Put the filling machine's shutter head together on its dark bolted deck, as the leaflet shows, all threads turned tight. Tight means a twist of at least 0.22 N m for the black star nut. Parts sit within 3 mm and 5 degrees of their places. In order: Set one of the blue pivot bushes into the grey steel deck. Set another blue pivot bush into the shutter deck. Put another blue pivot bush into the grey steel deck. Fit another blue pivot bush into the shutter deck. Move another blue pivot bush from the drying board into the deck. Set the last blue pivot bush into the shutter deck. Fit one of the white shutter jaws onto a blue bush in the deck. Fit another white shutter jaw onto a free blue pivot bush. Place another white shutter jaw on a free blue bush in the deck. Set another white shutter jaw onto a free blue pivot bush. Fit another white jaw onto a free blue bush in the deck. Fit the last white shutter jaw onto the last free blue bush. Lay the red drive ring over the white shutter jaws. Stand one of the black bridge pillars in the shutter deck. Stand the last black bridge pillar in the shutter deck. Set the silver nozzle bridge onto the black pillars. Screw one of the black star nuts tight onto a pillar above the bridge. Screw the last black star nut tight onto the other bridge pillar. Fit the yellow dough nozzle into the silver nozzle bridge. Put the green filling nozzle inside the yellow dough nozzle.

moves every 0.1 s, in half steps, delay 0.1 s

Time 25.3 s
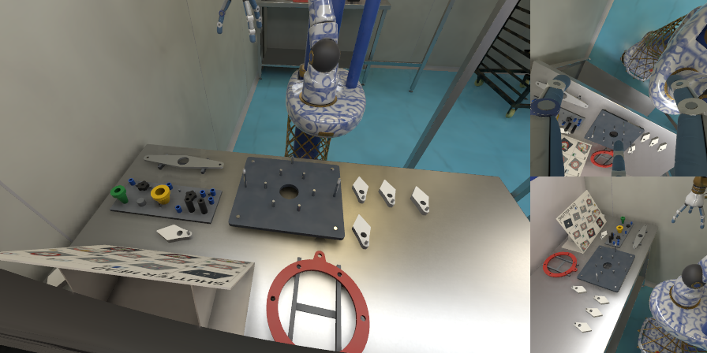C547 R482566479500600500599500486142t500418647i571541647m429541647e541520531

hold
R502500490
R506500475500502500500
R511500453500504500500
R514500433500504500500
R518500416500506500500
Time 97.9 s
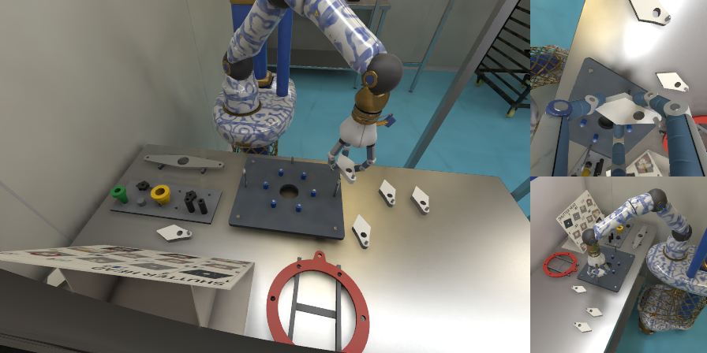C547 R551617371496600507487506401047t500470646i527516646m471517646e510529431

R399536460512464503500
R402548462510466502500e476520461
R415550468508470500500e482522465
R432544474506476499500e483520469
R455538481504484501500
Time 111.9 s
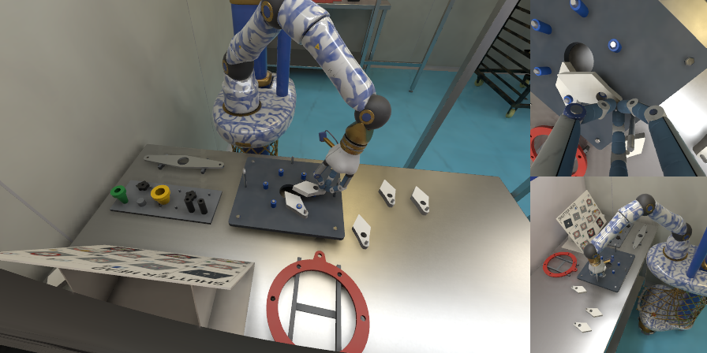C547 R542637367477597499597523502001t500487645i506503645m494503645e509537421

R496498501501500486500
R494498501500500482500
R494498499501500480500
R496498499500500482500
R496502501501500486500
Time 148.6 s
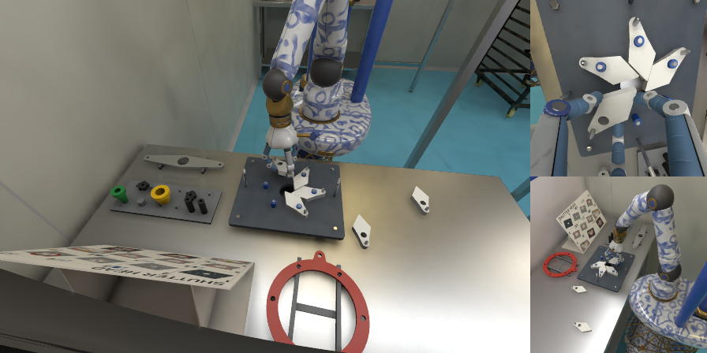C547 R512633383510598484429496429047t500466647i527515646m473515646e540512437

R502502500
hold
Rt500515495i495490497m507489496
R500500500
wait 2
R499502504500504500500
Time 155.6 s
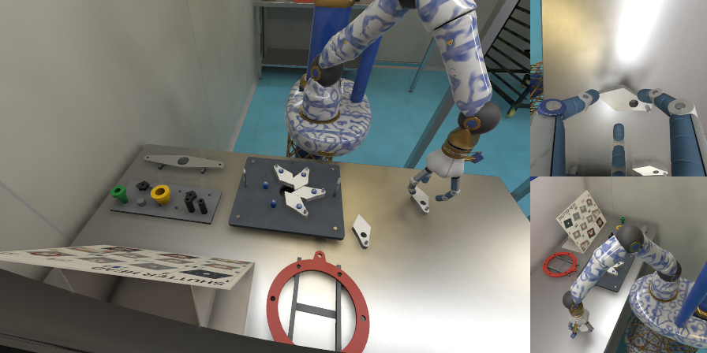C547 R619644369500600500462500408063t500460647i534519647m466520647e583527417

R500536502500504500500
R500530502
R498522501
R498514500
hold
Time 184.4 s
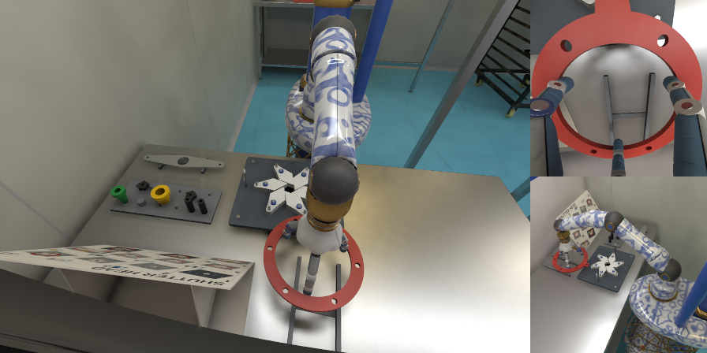C547 R523633316499600498570499429139t500423646i567539649m431539648e535547391

R486466610502498500500
R486468610
R484468609504496499500
R484468611
R484472611502496500500
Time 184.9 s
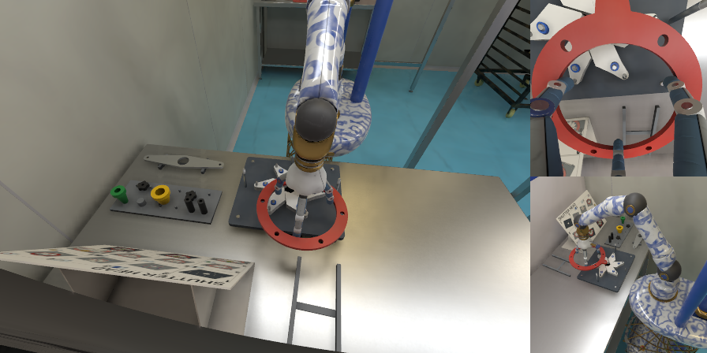C547 R519625345499600498572499430139t500423646i567539649m431539648e535525413

R484482611
R484496609504498501500
R486522583504498499500
R492546552
R497554522
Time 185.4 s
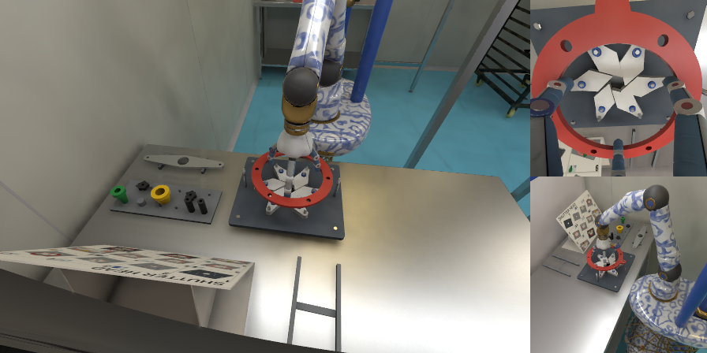C547 R516626370499600498573499432139t500423646i567539649m431539648e538514432

R500544508
R500528502
R500514500
R500506500
hold
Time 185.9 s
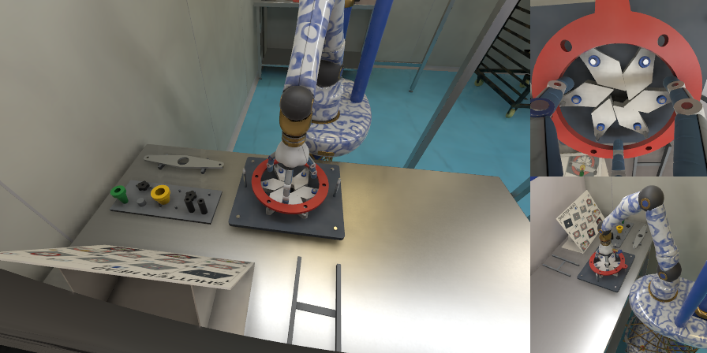C547 R515635372500600499573500432139t500423646i567539649m431539648e535516428

hold
R500498500
R500498500499498498500
R500498500499498496500
R500500502
R500502502
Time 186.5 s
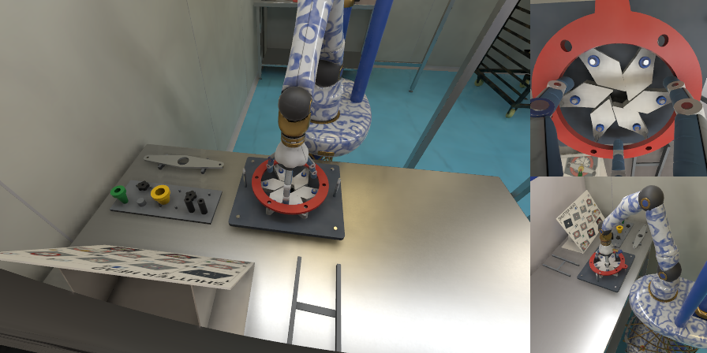C547 R515635372501600499574498433139t500423646i567539649m431539648e534516428

R500504500
R500508500
R500510500
R500510500
R500508500
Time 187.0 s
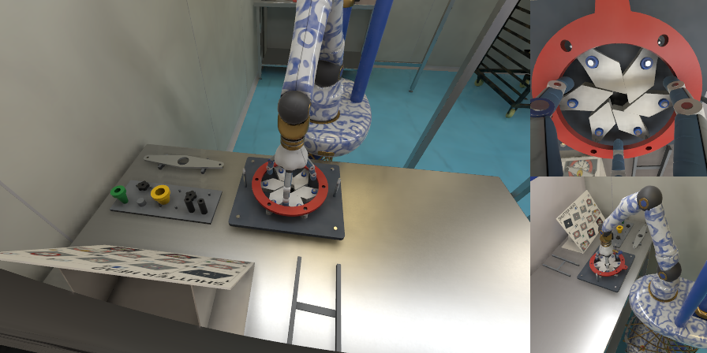C547 R515638372501600499574498433139t500423646i567539649m431539648e533517427

R500508502
R500508502
R500510500
R500510500
R500508500
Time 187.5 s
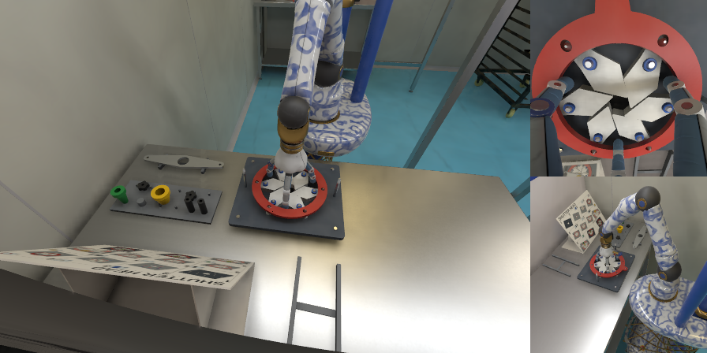C547 R515641372501600499574498433139t500423646i567539649m431539648e533518425

R500504500
R500498500
hold
hold
hold
hold
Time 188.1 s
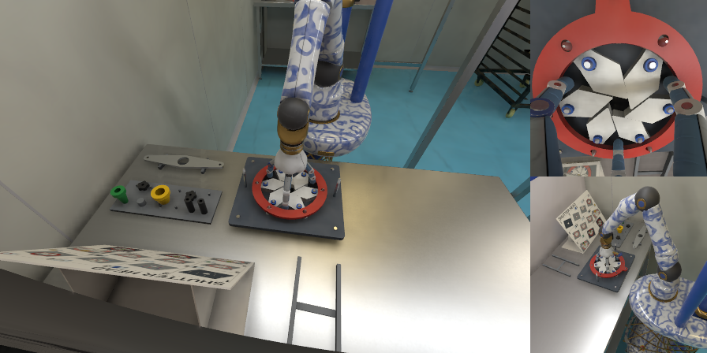C547 R515641372501600499574498433139t500423646i567539649m431539648e532518425

hold
Rt500501501i500500498m502500499
hold
Rm503499499
R500500500t500501500m501500500
Rt500503500i498499501m502499501
Rt500500499i499499500m501500500
Rt500501501i497498501m503498501
Rt500499500i501500499m499500499
Rt500499500i500500499m499500499
hold
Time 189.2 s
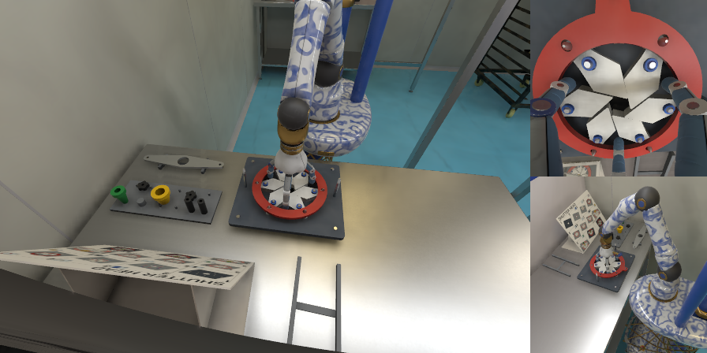C547 R515641372501600499574498433134t500425647i565538647m435537647e532518425

R500494500
R500484500
R500474500
R500466500
R500466502
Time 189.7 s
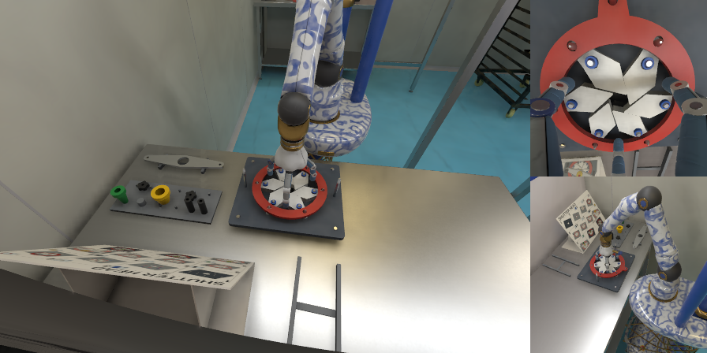C547 R515637372501600499574498433135t500424647i565538646m435537646e533517426

R500480502
R500494500
hold
hold
R486488497500502500500t500504500i496498500m504498500
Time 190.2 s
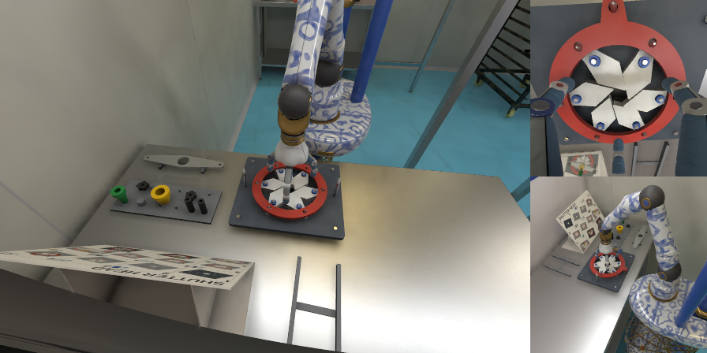C547 R515634372501600499574498433135t500424647i565538646m435538646e535516429

R473476494500504500500t500510500i491495500m509495500
R457464492500508500500t500512500i489494500m511494500
R443454489500510500500i490494500m511494500
R426444482500512500500t500505500i489494500m511494500
R412442479500514500500t500504500i489494500m511494500
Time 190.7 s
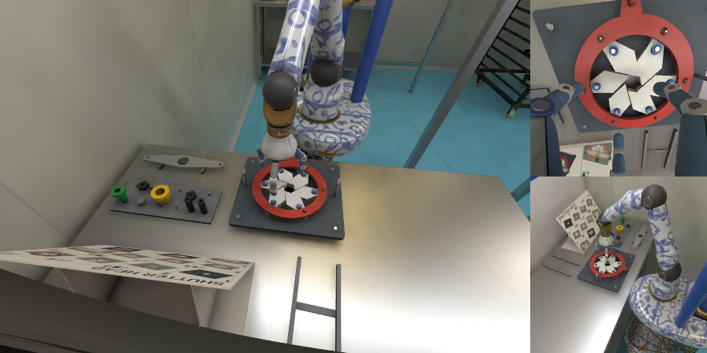C547 R505625370501600499570498428107t500437647i553531647m448530646e533515431

R399466476502518500500t500506500i489494500m511494500
R393496477502520500500t500508500i490494500m511494500
R389518474500520502500t500509500i490494500m510494500
R389524474500518502500t500509500i490494500m510494500
R389528476500518502500t500508500i490494500m510494500
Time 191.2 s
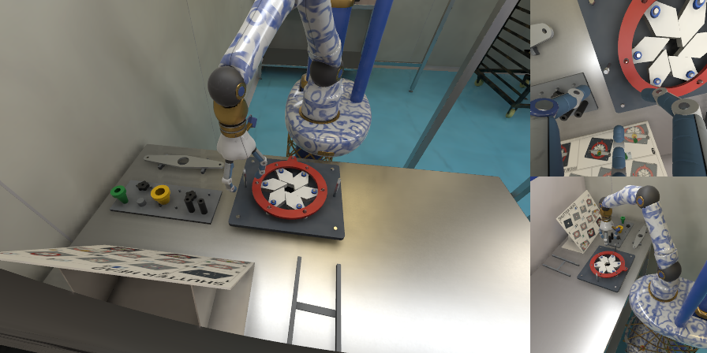C547 R478621364501600499557499418075t500448647i537521647m464521646e522522424

R391530476500518502500t500511500i490494500m510494500
R402528479500518502500t500512500i490494500m510494500
R420526481500514502500t500512500i494497500m504497500
R446526487499510504500t500513500i496497500m504497500
R469528493499506504500t500513500i497498500m503498500
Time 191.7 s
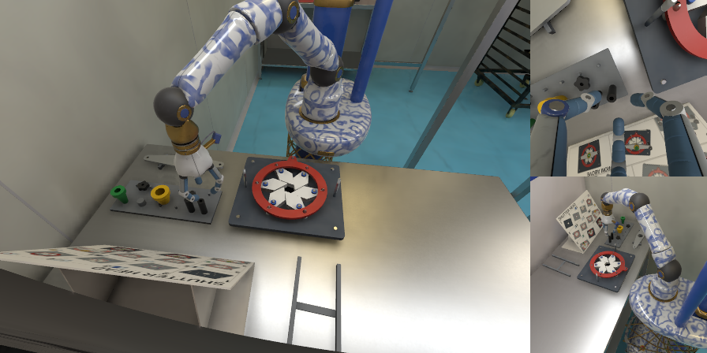C547 R453628359501600500544500410044t500465647i524514647m476514647e507538414

R486522497t500505498i492495497m508496497
R496514499t500502500i498499500m502499500
R500506500t500504499i497498499m503498499
Rt500512496i490494495m510494495
Rt500499500i501501500m499501500
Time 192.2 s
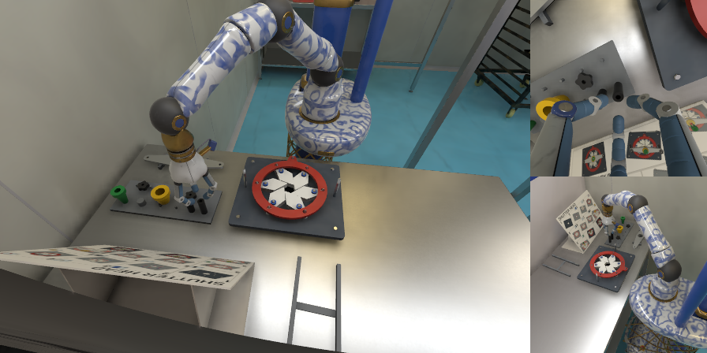C547 R450632358500600500543500410028t500476646i518510645m482510645e504542413

Rt500497501i505503502m495503502
Rt500495502
Rt500499501m497502502
hold
hold
R501518502
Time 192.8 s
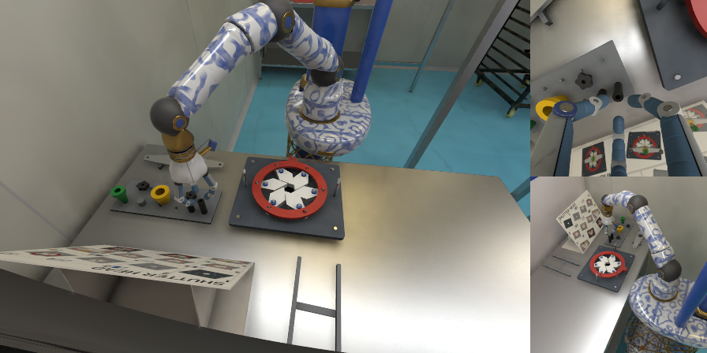C547 R450632358500600500543500410032t500476646i521512646m479512647e504542413

R503534507
R501538506
R500532502
R500522500
R500514500
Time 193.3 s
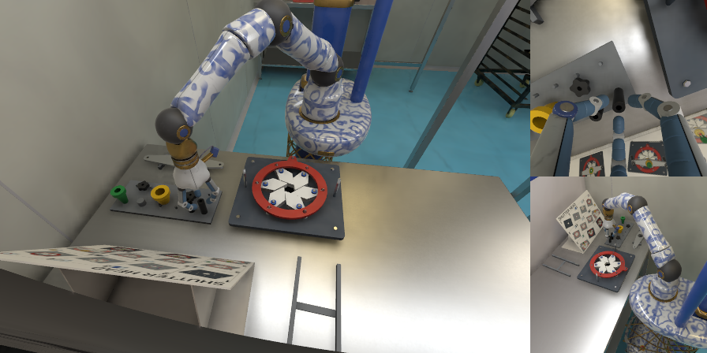C547 R451639359500600500543500410032t500476646i521512646m479512647e503544412

hold
R500502500
hold
hold
Rt500505500i496498500m505497500
Rt500511500i491495500m509495500
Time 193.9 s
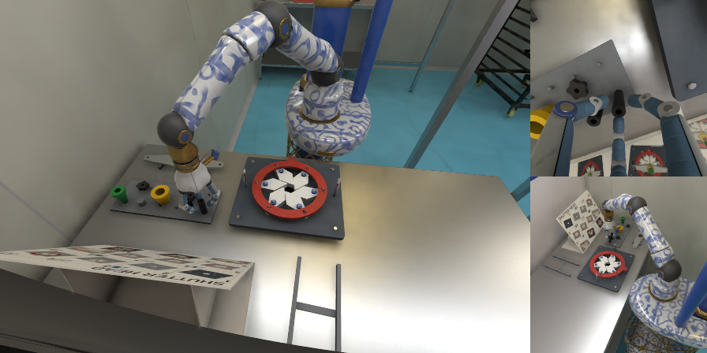C547 R451641359500600500543500410032t500476646i521512646m479512647e503545411

Rt500503499i496498499m505497498
Rt500501500i499500500m502499499
Rt500503500i497498500m503498500
Rt500504499i496497498m504498498
Rt500508497i490494495m510494495
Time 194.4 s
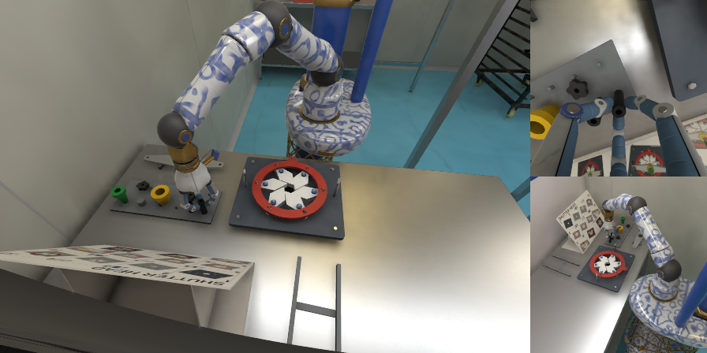C547 R451641359500600500543500410017t500484647i515509647m486508646e503545411

Rt500511494i485491491m515491491
R500490500t500511494
R500476500
R514462501
R536452502t500510495i486493492
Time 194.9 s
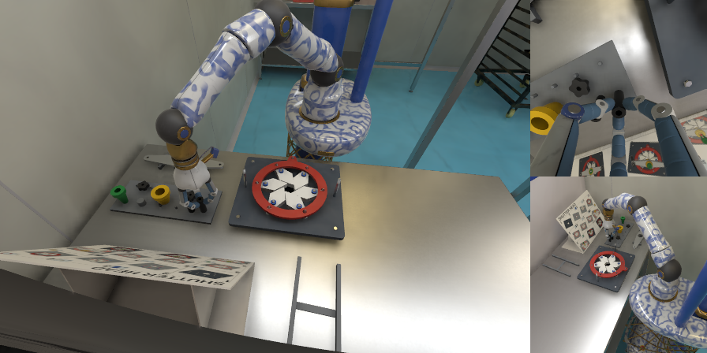C547 R451638359500600500543500410014t500485645i513507645m487507645e503544412

R565452505
R591456507
R605460508
R609462509502502499500
R609466509502502499500
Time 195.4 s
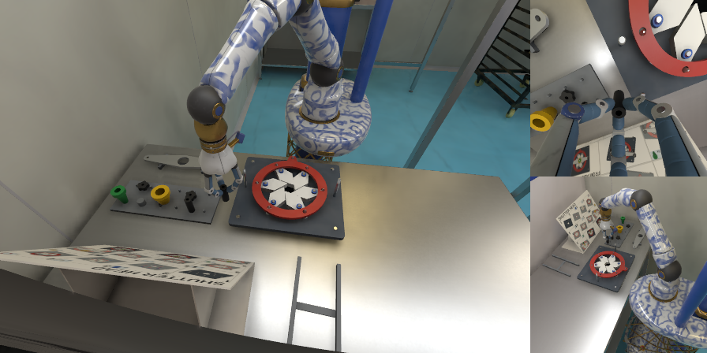C547 R472627360499600499543500410014t500485645i513508645m487507645e516530417

R611468508
R613468508
R613470508500502498500
R613474508
R613476508
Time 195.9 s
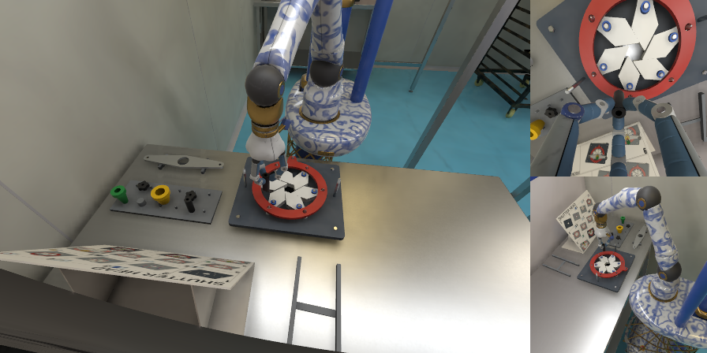C547 R501619362499600499541500409014t500485645i513508645m487507645e532518426

R611476510
R611476510502502499500
R613474508
R613476508
R605478508
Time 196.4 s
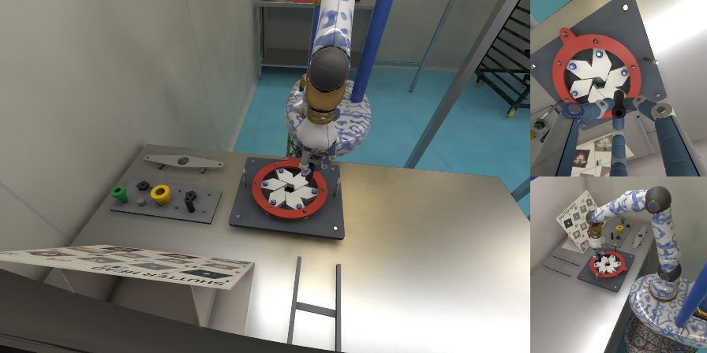C547 R530612365499600500540500408014t500485645i513508645m487507645e544512434

R591482507
R569492504500502500500
R544506504
R522514503
R508514500
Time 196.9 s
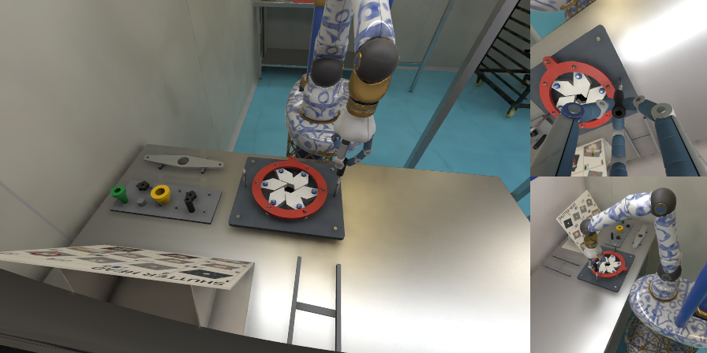C547 R549611366499600500539500408014t500485645i513508645m487507645e549511438

R502508499
R500504500
hold
hold
hold
R500502500
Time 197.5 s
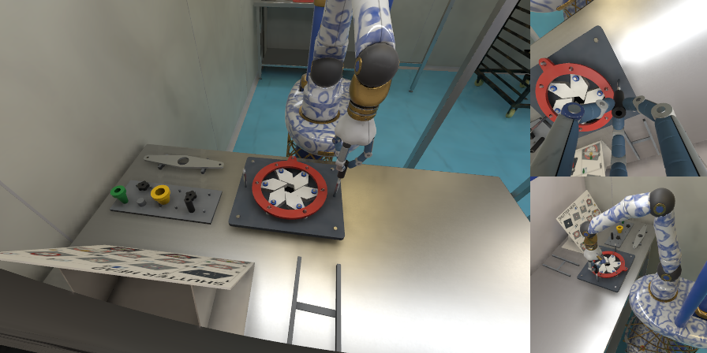C547 R549612366499600500539500408014t500485645i513508645m487507645e549511437

R500502502498500500500
R498504501
R498508501498500500500
R500512500i487494493
R500512500
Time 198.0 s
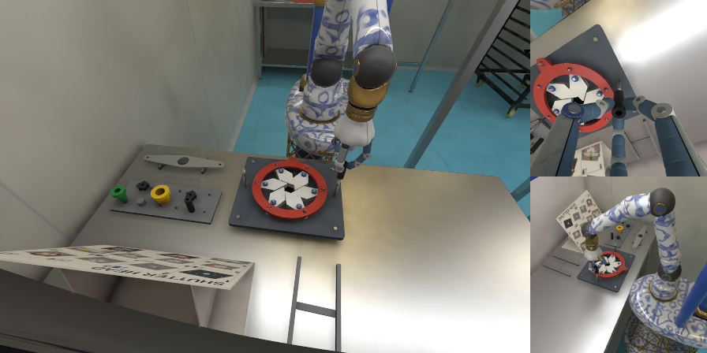C547 R549614366499600499539499408014t500485645i513508645m487507645e549511438

R500510500
R500510500
R500510500
R500508500
R500504500
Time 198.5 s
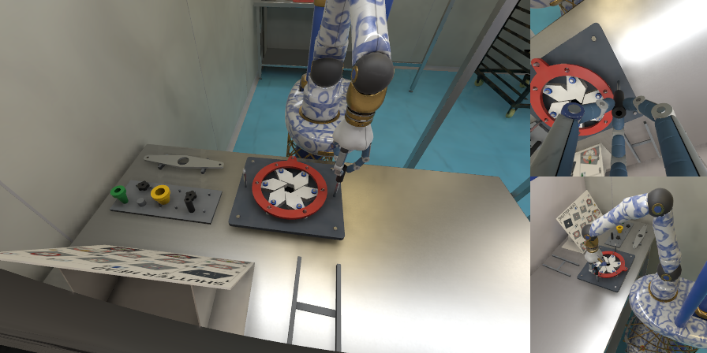C547 R549617366499600499539499408014t500485645i513508645m487507645e549511436

hold
hold
R500522500
R500544500
R500560500
R500564500
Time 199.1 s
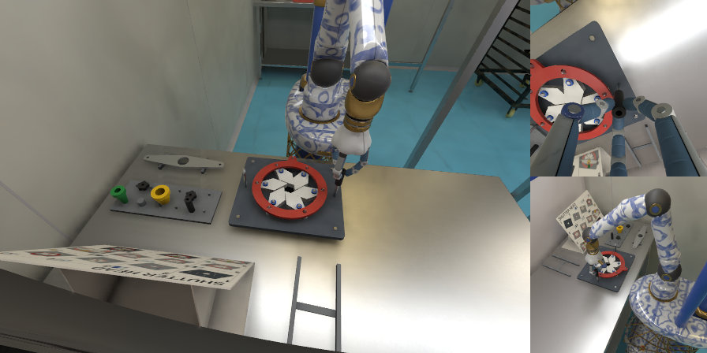C547 R549622366499600499539499408014t500485645i513508645m487507645e549512433

R500556502
R500542500
R500528502
R500516500
R500508500i487493493m515492491
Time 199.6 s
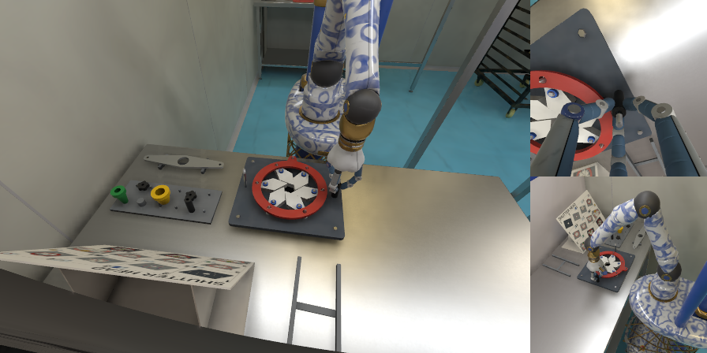C547 R549635366499600499539499408014t500485645i513508645m487507645e548516425

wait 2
R500500500t500505498i493497497m508496496
R500498500t500501500i499500500m500500501
Rt500499500i501500500m499500500
Rt500498500i501501500m499501500
R500500500t500498499i502501499m499501499
R500496500t500498500i502501500m498501500
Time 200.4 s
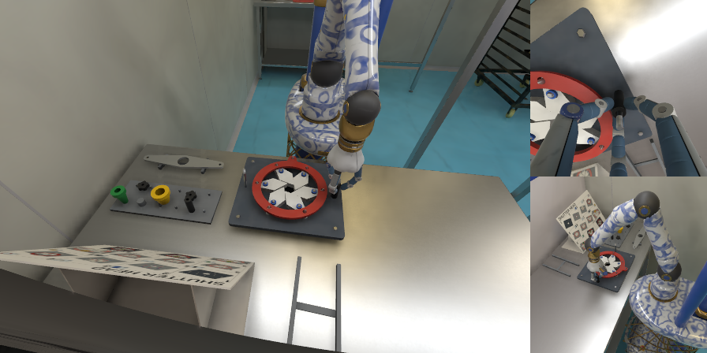C547 R549635366499600499539499408017t500483646i515509646m486508646e548516425

R500482500t500495500i504503500m495503500
R500466500t500495501i504502501m495503501
R500444500t500496501i504502501
R492426500500502500500
R463426499500508500500
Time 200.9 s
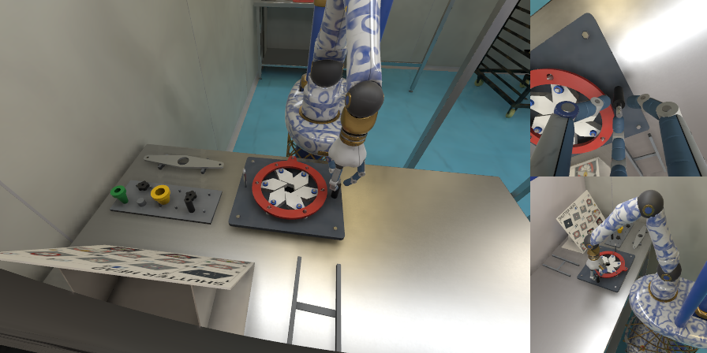C547 R549628366499600498539499408029t500478646i519511646m481511646e548514430

R429438496500514500500t500499500m499501500
R401470493502520499500
R387498492502524499500
R381512492500526500500
R378514494500526502500
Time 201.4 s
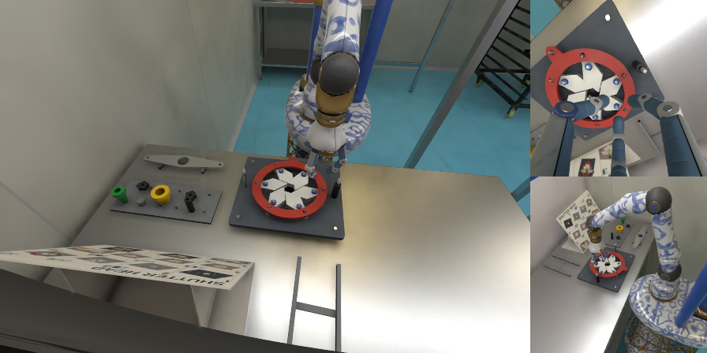C547 R530616365500600499526499403031t500476646i520512646m479512646e544512434

R380514494500526502500
R381514492500526500500
R381514492500526500500
R380514494500526502500
R380516494500526502500
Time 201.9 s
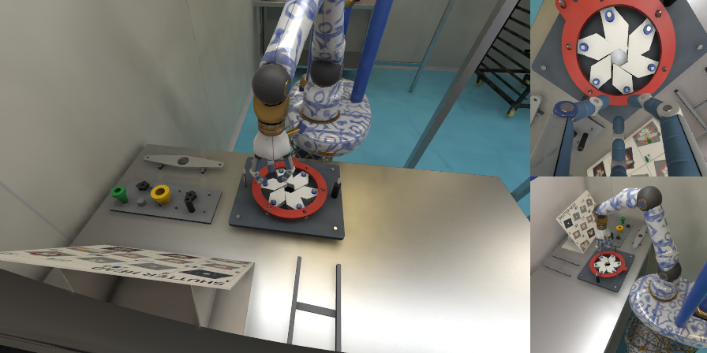C547 R499620364501600499503499400031t500476646i520512646m479512646e533518426

R383516493500526502500
R381518492500526500500
R381518492500524500500
R380518494500524502500
R384518493500524502500
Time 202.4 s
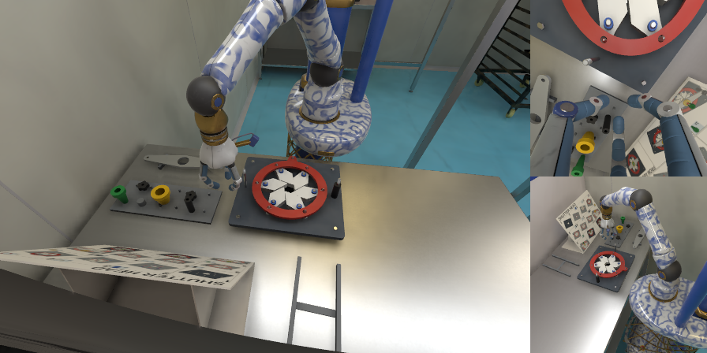C547 R467624362501600500480500402031t500476646i520512646m479512646e517529416

R397518494500524502500
R413520494500520502500
R443522497500512502500
R467524498500506502500
R486520499498504501500
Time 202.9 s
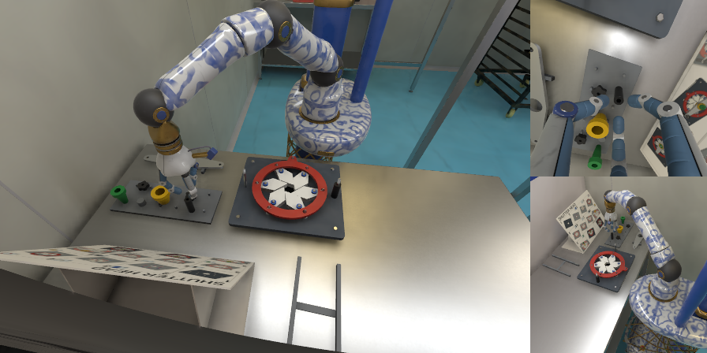C547 R443629361501600501462501407031t500476646i520512646m479512646e503545411

R496514499
R500506498
hold
hold
hold
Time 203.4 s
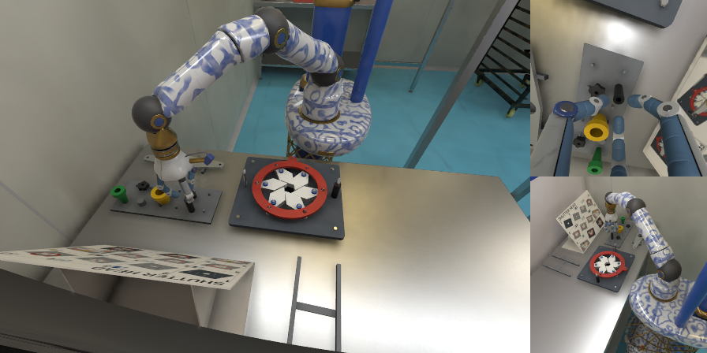C547 R441633361500600500461500408031t500476646i520512646m479512646e501548410

R500516500
R500534498
R500540498
R500534500
R500522500
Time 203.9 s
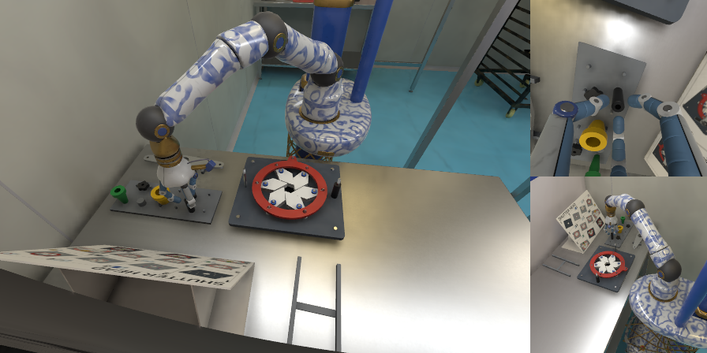C547 R441639361500600500461500408031t500476646i520512646m479512646e501550409

R500514500
hold
hold
hold
Rt500505500i496497500m504497500
Rt500510500i491495500m509495500
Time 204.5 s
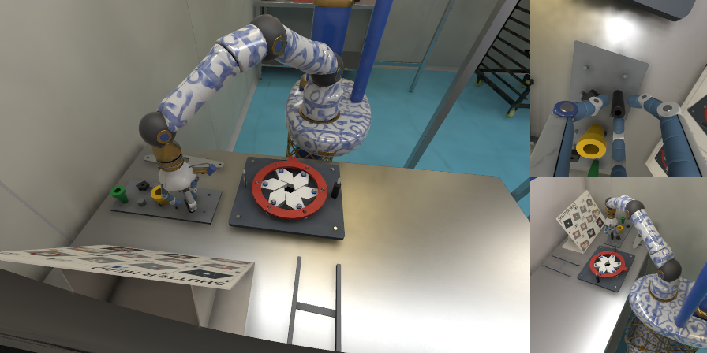C547 R441642361500600500461500408031t500476646i520512646m479512646e500551409

Rt500503499i496498498m504498498
Rt500501500i499500500m501500500
Rt500504500i497498500m503498500
Rt500504499i495497499m505497499
Rt500508496i489493494m511493494
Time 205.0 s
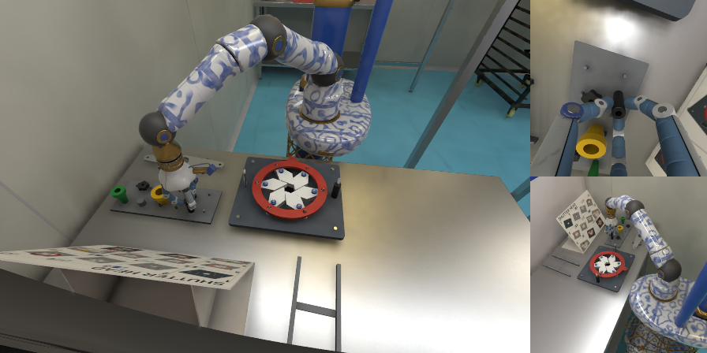C547 R441642361500600500461500408017t500484646i514509646m485508646e500551409

Rt500510495i487492493m513493493
R500492500i488493493
R500478500
R509462504i488493493m512493493
R526448512i487493493
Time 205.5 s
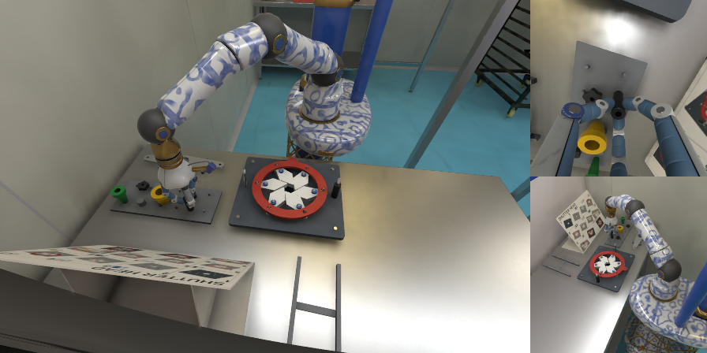C547 R441639361500600500461500408014t500485646i513507645m487508646e500550409

R550442522t500510495m513492493
R571442529500502500500i486492492m513492492
R584444534
R588444537502502499500i487492492
R588444537502502499500
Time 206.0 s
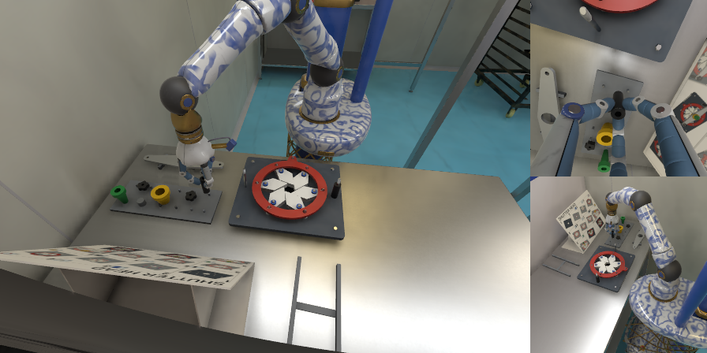C547 R457624367500600499460499408014t500485646i513507645m487507645e512533416

R588446537
R584450536500502498500
R575456532502502499500
R556472524502502499500
R536494515
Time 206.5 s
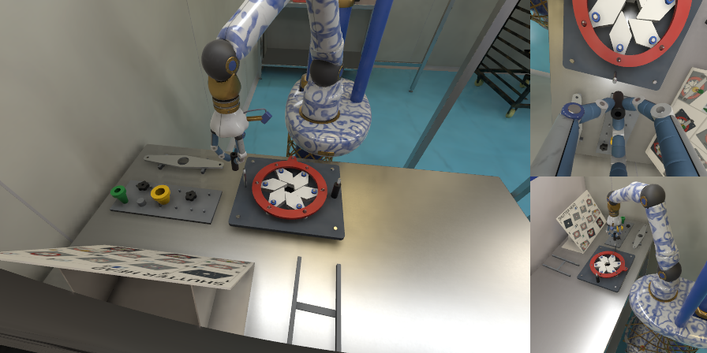C547 R478612376499600499458499409014t500485646i513507645m487507645e529517429

R519508507
R508512502
R502508500
R500504500
R500502500
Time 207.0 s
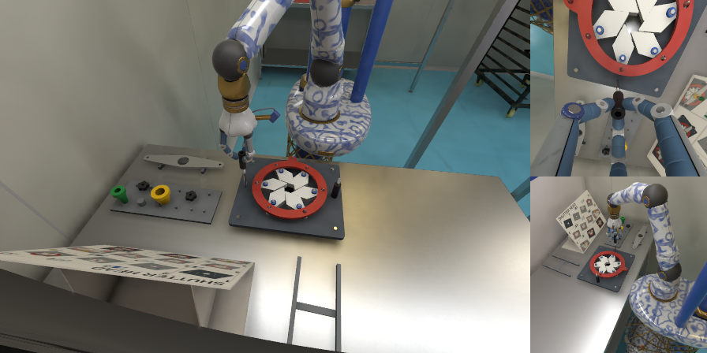C547 R482613377500600500458500409014t500485646i513507645m487507645e531516432

hold
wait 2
R500500500
R500502500500500498500
R501506502
R501510502
